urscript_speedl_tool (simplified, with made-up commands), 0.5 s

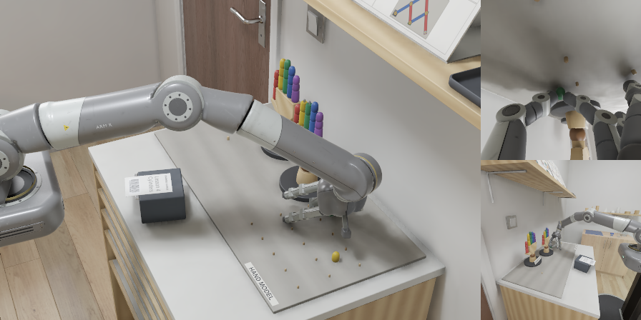R 223 1092 1299, -6 80 59, -100 -6 -3, 8, tips 0 -17 175, 30 108 169, 0 14 178, -30 109 169. Base. Camera 1127, 0 59 81, 100 0 0

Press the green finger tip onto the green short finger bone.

speedl(in_tool([-0.027, 0.001, -0.033, -0.03, 0.27, -0.02]), a=5)
rq_move(213)
set_thumb([0.000, -0.026, 0.001])
set_index([0.000, 0.011, -0.008])
set_middle([0.000, 0.027, 0.001])
set_ring([0.000, 0.013, -0.008])
set_base([0.000, 0.000, 0.000])
